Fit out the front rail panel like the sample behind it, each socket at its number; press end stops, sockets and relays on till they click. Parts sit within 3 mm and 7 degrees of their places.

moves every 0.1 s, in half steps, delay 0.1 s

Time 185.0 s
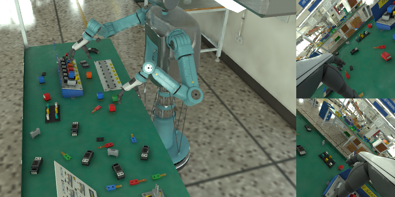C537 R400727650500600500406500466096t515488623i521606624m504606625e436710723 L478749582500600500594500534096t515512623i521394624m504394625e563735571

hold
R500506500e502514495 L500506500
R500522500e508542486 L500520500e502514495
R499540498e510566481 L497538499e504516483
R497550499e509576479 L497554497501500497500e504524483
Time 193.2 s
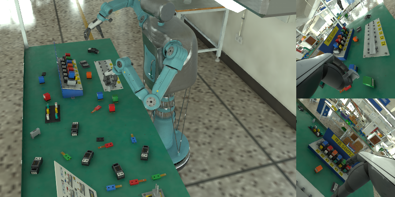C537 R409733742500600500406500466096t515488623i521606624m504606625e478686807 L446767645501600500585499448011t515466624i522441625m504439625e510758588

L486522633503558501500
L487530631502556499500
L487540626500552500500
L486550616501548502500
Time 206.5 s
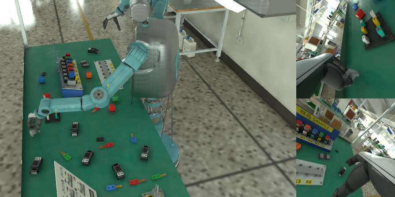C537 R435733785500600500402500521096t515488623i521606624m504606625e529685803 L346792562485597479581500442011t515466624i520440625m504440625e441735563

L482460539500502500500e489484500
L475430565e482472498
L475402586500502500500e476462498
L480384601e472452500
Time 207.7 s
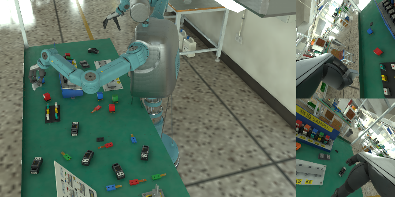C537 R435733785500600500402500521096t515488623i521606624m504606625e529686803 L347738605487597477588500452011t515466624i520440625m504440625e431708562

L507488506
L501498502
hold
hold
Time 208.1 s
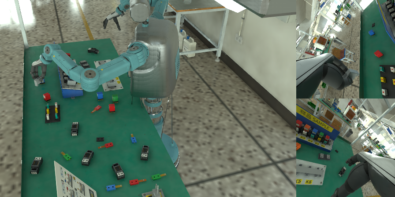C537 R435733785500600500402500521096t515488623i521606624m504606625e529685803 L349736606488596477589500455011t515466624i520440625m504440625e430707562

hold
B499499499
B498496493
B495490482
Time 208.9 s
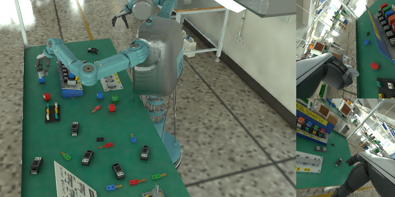C537 R459733802500600500406500533096t515488623i521606624m504606625e554685808 L350736636485597479582500443011t515466624i520440625m504440625e425707582

L503498501 B479465435
B477463430
B476461426
B475460424
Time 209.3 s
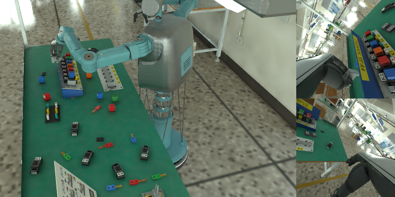C537 R502733825500600500415500553096t515488623i521606624m504606625e596685810 L361736685481597482569500427011t515466624i520440625m504440625e423707616

B475459423
B476460425
B477462428
B478465433
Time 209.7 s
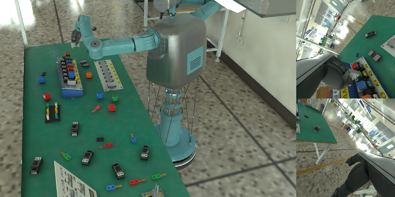C537 R554733838500600500429500571096t515488623i521606624m504606625e642685802 L384736735477597487550500413011t515466624i520440625m504440625e428707654

B480468439
B483471447
B486476455
B490482465
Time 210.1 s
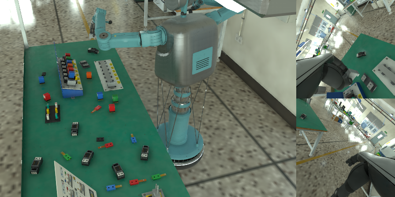C537 R593733840500600500442500582096t515488623i521606624m504606625e673685789 L408736767475596491535500406011t515466624i520440625m504440625e438707679

B493487476
B496493488
hold
hold
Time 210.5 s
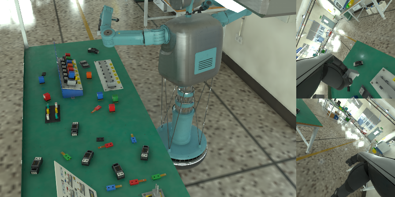C537 R604733839500600500446500584096t515488623i521606624m504606625e682685784 L416736775475596492530500405011t515466624i520440625m504440625e441707686

hold
hold
hold
hold
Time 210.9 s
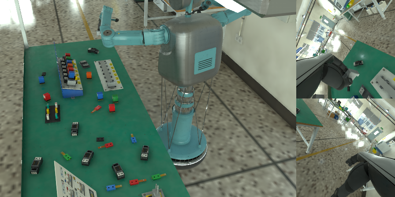C537 R603733839500600500446500584096t515488623i521606624m504606625e681685785 L415736774475597492530500405011t515466624i520440625m504440625e441707685

hold
L499516503
L499534503
L499556503
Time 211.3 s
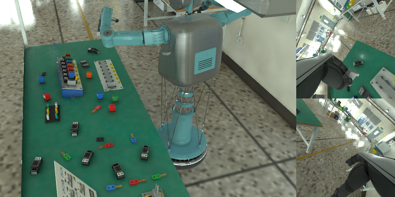C537 R603733839500600500446500584096t515488623i521606624m504606625e681685785 L415738775475597492530500405011t515466624i520440625m504440625e441707685

L499570503
L499586503
L499594503
L499598503
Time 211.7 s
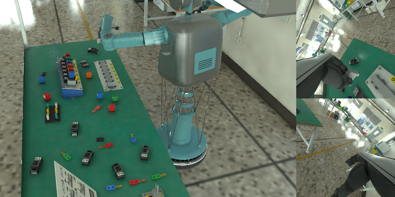C537 R603733839500600500446500584096t515488623i521606624m504606625e681685785 L415754775475597492530500405011t515466624i520440625m504440625e442713684

L498598501
L500598500
L503596501500498500500e509530507
L501584502
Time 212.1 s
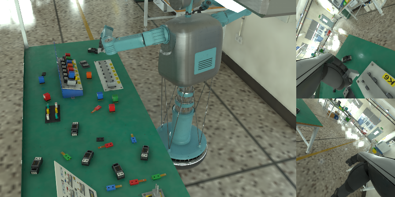C537 R603733839500600500446500584096t515488623i521606624m504606625e681685785 L415777776475597492531500405011t515466624i520440625m504440625e444722685

L500570500
L499552498
L500534500
L501518502
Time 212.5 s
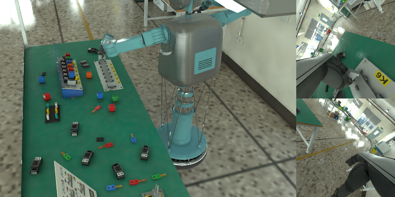C537 R603733839500600500446500584096t515488623i521606624m504606625e681685785 L415789776475597492531500405011t515466624i520440625m504440625e446726687

L500506500
hold
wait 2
L500500500t502481493i500513495m500506497
L500504500502500499500t502479492i500515494m500507497
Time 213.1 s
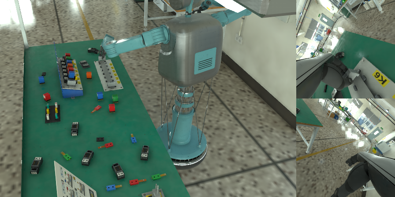C537 R603733839500600500446500584096t515488623i521606624m504606625e681685785 L415790776475597492531500405011t515466624i521440625m504440625e446727687

L500510500504502499500t502478491i500516494m500508497
L498518501i499516494
L498522501502500499500
L500520500
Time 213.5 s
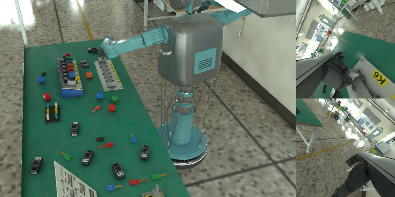C537 R603733839500600500446500584096t515488623i521606624m504606625e681685785 L415793776476597494530502405010t515466624i522441625m504440625e446728687

L500516500
L502514499
L500514500
L500516500
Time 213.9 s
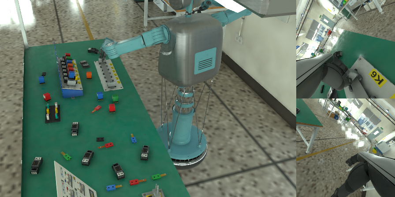C537 R603733839500600500446500584096t515488623i521606624m504606625e681685785 L415795776476597495530502405010t515466624i521441625m504440625e447729687

L499520498
L501522497
L501524497
hold
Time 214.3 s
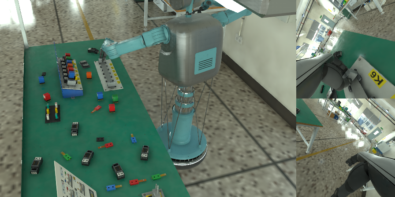C537 R603733838500600500446500584096t515488623i521606624m504606625e681685785 L415796776475597495531503405010t514467624i521442625m504441624e447730687

L499522498
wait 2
L499512498497500499500t502488497i500507498m500503499
L499502498t500499500i500500501m500500501
L499502498t500501500i500499500m500499500
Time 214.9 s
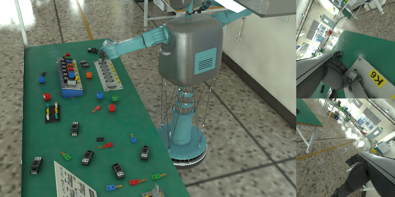C537 R603733839500600500446500584096t515488623i521606624m504606625e681685785 L415796776476597494531502405012t515468624i521441625m504441625e447730687

Lt500501500i500499500m500498500
Lt500502499i500498499m500498499
Lt500502500i500498500m500497500
Lt500509500i500490500m500491500
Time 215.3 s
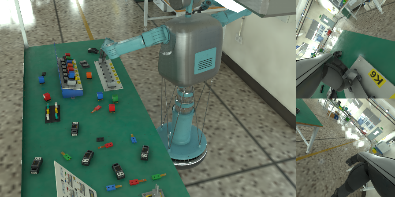C537 R603733839500600500446500584096t515488623i521606624m504606625e681685785 L415796776476597494531502405016t514470623i521439625m504438624e447730687

Lt500514501i500484500m500486501
Lt501513501i500485500m500486501
hold
hold
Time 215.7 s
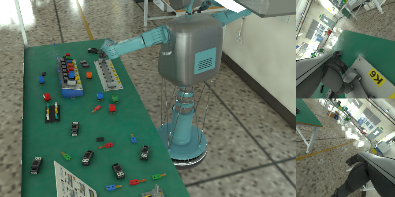C537 R603733839500600500446500584096t515488623i521606624m504606625e681685785 L415796776476597494531502405045t515483625i521423625m504423626e447730687

hold
hold
L500482500t500503500i500497500m500497500
L500464500t500508500i500492500m500492500
L499442498499504498500t500513500i500487500m500487500
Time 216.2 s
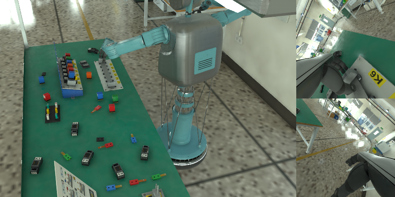C537 R603733839500600500446500584096t515488623i521606624m504606625e681685785 L414793776476597494531502405049t515485625i521421625m504421626e446728686

L499428496500510496500t500517500i500483500m500483500
L496414489502518495500t500518499i500485500m500482499
L493408477502524493500t500515498i500486499m500485499
L490408463501526491500
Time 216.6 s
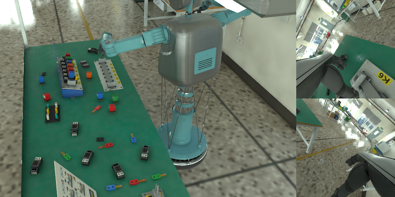C537 R603733839500600500446500584096t515488623i521606624m504606625e681685785 L414778774478597497522502402088t515505624i521402625m504401625e443720681

L489412453500528489500t500504499
L486422441498530490500
L483430432498530490500
L479438422498530488500
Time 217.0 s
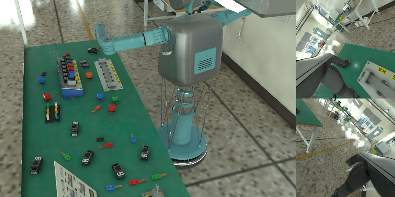C537 R603733839500600500446500584096t515488623i521606624m504606625e681685785 L412762765483599500504501400096t515511623i521395625m504395625e442714673

L477446417498530488500
L476456413498530488500
L476464408498530488500
L478472406496530489500
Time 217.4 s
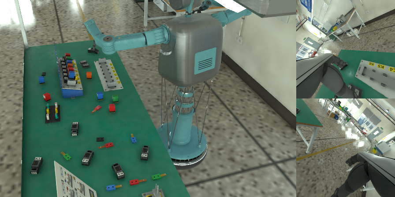C537 R603733839500600500446500584096t515488623i521606624m504606625e681685785 L408749746492600502479501402096t515511623i521395625m504395625e443707663

L476478407495528491500
L479486416495522493500
L482492430495518493500
L487498447496512495500
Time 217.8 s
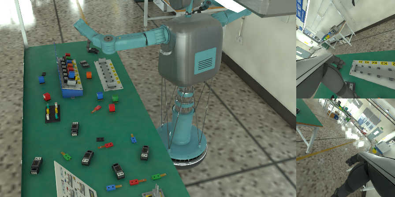C537 R603733839500600500446500584096t515488623i521606624m504606625e681685785 L404745730497600502463501407096t515511623i521395625m504395625e444706660

L491500465497508497500
L495500481
hold
L500500500500500500500
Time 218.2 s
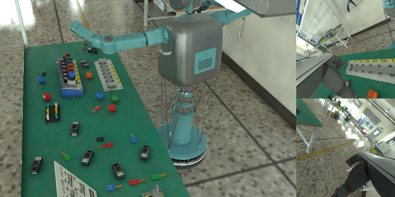C537 R603733839500600500446500584096t515488623i521606624m504606625e681685785 L402744721500600500457500410096t515511623i521395625m504395625e444705660

hold
hold
hold
B498504506
B494512518
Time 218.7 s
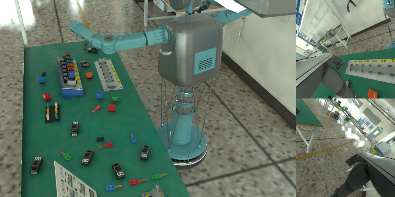C537 R603733839500600500446500584096t515488623i521606624m504606625e681685785 L402744721500600500457500410096t515511623i521395625m504395625e444705660

B489522532
B484530544
B479537555
B476542564
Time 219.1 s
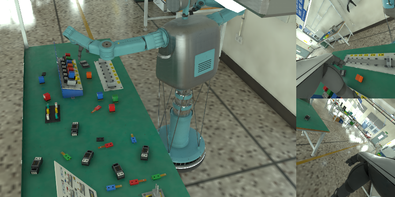C537 R577733828500600500435500576096t515488623i521606624m504606625e662685785 L394744685500600500469500405096t515511623i521395625m504395625e444705629

B474546569
B473547571
B473546570
B475544567
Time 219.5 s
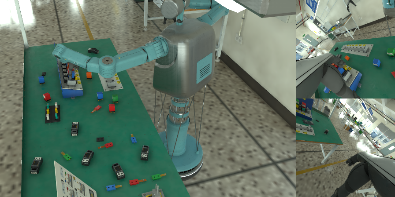C537 R539733804500600500420500560096t515488623i521606624m504606625e632686780 L391745624500600500491500400096t515511623i521395625m504395625e452705581

B478539560
B482533550
B486526539
B491517526
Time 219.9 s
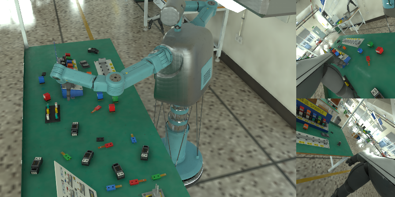C537 R516733781500600500412500547096t515488623i521606624m504606625e610686773 L398744580500600500507500400096t515511623i521395625m504395625e465705547

B496507512
hold
hold
hold
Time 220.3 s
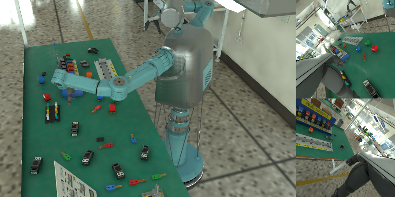C537 R513733778500600500411500545096t515488623i521606624m504606625e608685772 L400744575500600500509500400096t515511623i521395625m504395625e467705543

hold
hold
hold
hold
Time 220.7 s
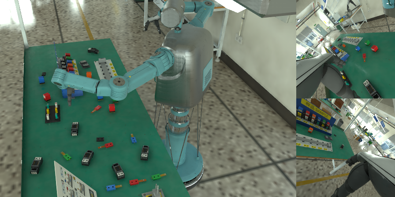C537 R513733778500600500411500545096t515488623i521606624m504606625e608685772 L400744575500600500509500400096t515511623i521395625m504395625e467705543

hold
hold
hold
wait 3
L500514500
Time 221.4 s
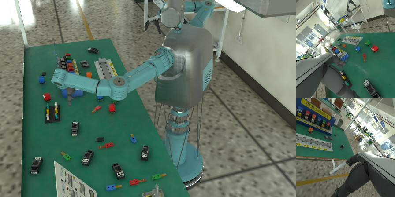C537 R513733778500600500411500545096t515488623i521606624m504606625e608685771 L400744575500600500509500400096t515511623i521395625m504395625e467705543

L499532498
L499552498
L499566498
L499580498
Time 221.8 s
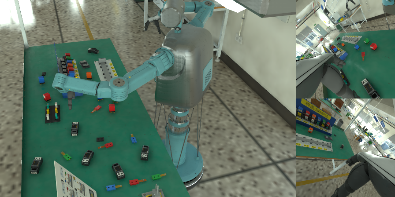C537 R513733778500600500411500545096t515488623i521606624m504606625e608685771 L400754574500600500509500400096t515511623i521395625m504395625e468707543

L499588498
L499590498
L499588498
L499578498
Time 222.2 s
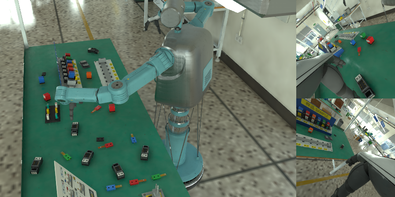C537 R513733778500600500411500545096t515488623i521606624m504606625e608685771 L399771574500600500509500400096t515511623i521395625m504395625e467712544

L499566498
L499548498
L499532498
L499516498
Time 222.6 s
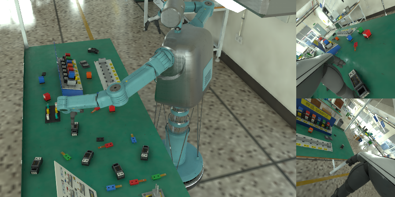C537 R513733778500600500411500545096t515488623i521606624m504606625e608685771 L399784573500600500509500400096t515511623i521395625m504395625e466718548

hold
hold
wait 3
L499498503
hold
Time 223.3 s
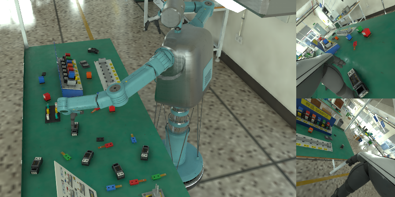C537 R513733778500600500411500545096t515488623i521606624m504606625e608685771 L399785573500600500509500400096t515511623i521395625m504395625e465718548

hold
hold
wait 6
L501524502
L502546506
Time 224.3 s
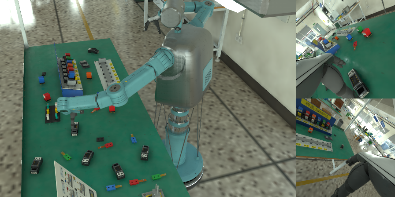C537 R513733778500600500411500545096t515488623i521606624m504606625e608685771 L399784574500600500509500400096t515511623i521395625m504395625e465718548

L500558506500502500500
L498556501
L500540500
L500522500
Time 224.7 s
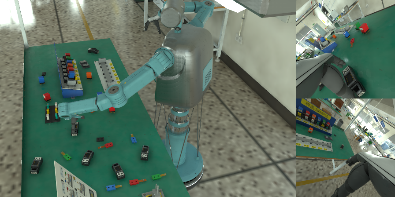C537 R513733778500600500411500545096t515488623i521606624m504606625e608685771 L399795574500600500508500400096t515511623i521395625m504395625e464724553

hold
L500502500
hold
hold
hold
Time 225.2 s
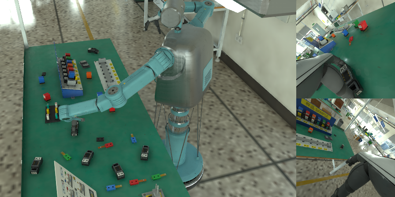C537 R513733778500600500411500545096t515488623i521606624m504606625e608685771 L399798574500600500508500400096t515511623i521395625m504395625e463726554

hold
L500502500500498500500t500493501i500505501m501504500
L501502497t500491501i500511501m501509500
L501502497t500491501i500509500m500513500
L500502500t500494501i500504500m500506501
Lt500498500i500499500m500501500
